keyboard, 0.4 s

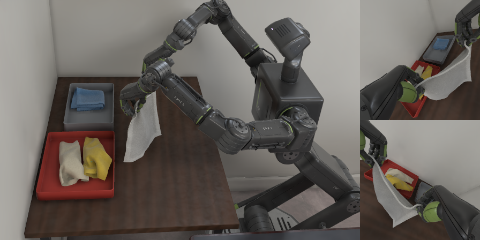R -51 861 1528, 0 99 -13, -100 -1 -3, 0, tips 15 49 121, 20 59 126, 4 55 124, -12 52 122, -27 54 109. L -101 865 1328, 7 99 13, 88 0 -47, 0, tips 16 -44 122, 26 -54 125, 4 -54 125, -13 -48 122, -28 -50 109. Base. Camera 1935, 3 56 83, 100 -6 0

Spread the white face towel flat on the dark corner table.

R> d6 f36 s1 i1 j2 L> d6 f36 s2 j2
